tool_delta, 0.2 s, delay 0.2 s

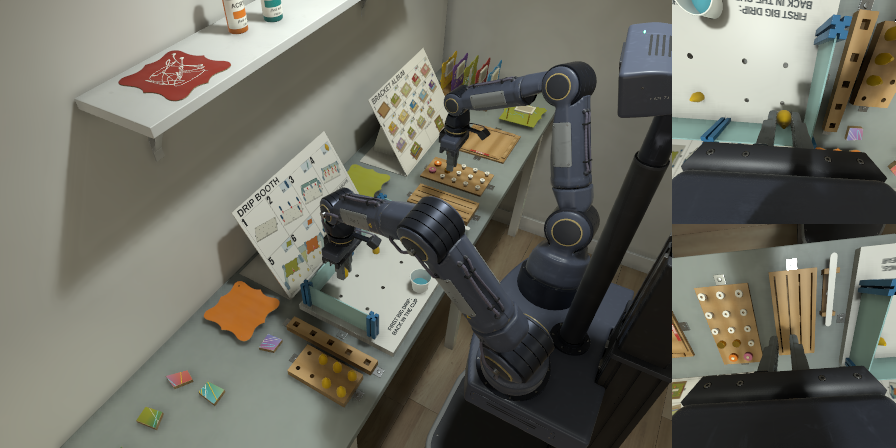R 298 966 1245, 0 100 0, -55 0 -84, 16. L -39 979 845, 0 100 0, -55 0 -84, 20. Base. Camera 1097, -4 69 72, 100 6 0

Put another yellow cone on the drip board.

R500500500 L483424520500500500480 B500500500
